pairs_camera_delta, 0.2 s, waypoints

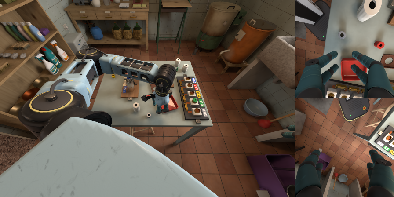R 455 142 258, 0 55 84, -54 -70 46, 112, tips 19 -66 131, 19 66 131, -19 66 131, -19 -66 131. L 61 44 534, 0 55 84, -26 -81 53, 32, tips 19 24 131, 19 -24 131, -19 -24 131, -19 24 131. Base. Head 35 57. Camera 549, 0 -54 -84

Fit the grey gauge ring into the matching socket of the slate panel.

R: position x=+1 y=+0 z=+0 | L: position x=+1 y=+0 z=+0 rotation rx=+0.0 ry=-0.1 rz=+0.0 grip=-1 index index_x=+0 index_y=-1 index_z=+0 middle middle_x=+0 middle_y=+1 middle_z=+0 ring ring_x=+0 ring_y=+0 ring_z=+0 | base forward=-14 left=-6 turn_left=+3.8
